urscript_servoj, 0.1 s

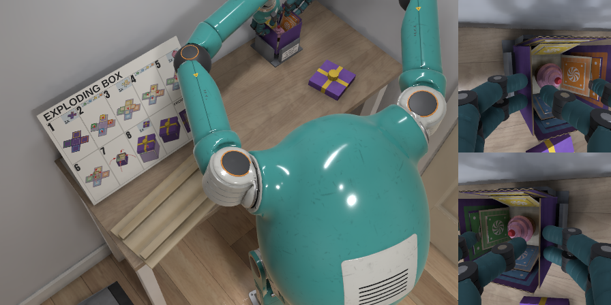R joints 123 59 -101 61 133 -69 88, 664 -196 916, 7 39 -92, 36 -87 -34, 16, tips 0 -17 145, 12 16 147, -12 16 147. L joints 116 26 -68 65 -100 75 -10, 634 -104 916, 29 -26 -92, 22 -92 33, 11, tips 0 14 144, 12 -15 146, -12 -14 146. Torso joints 387. Base. Camera -392 416 2021, 49 -18 -85, -36 -93 0
servoj([2.1501, 1.0382, -1.7679, 1.0563, 2.3138, -1.2102, 1.5420]) # right
rq_move(223) # right
set_thumb([0.000, -0.017, 0.145]) # right
set_index([0.012, 0.016, 0.147]) # right
set_middle([-0.012, 0.016, 0.147]) # right
servoj([2.0265, 0.4473, -1.1922, 1.1276, -1.7539, 1.3104, -0.1722]) # left
rq_move(232) # left
set_thumb([0.000, 0.014, 0.144]) # left
set_index([0.012, -0.015, 0.146]) # left
set_middle([-0.012, -0.014, 0.146]) # left
set_torso([0.387])
set_base([0.000, 0.000, 0.0000])

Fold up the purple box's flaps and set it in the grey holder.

servoj([2.1548, 1.0364, -1.7733, 1.0630, 2.3036, -1.2044, 1.5517]) # right
set_thumb([0.000, -0.018, 0.145]) # right
set_index([0.012, 0.016, 0.146]) # right
servoj([2.0286, 0.4416, -1.1921, 1.1189, -1.7532, 1.3102, -0.1753]) # left
rq_move(224) # left
set_thumb([0.000, 0.017, 0.145]) # left
set_index([0.012, -0.016, 0.146]) # left
set_middle([-0.012, -0.016, 0.146]) # left
set_base([0.000, 0.000, 0.0001])
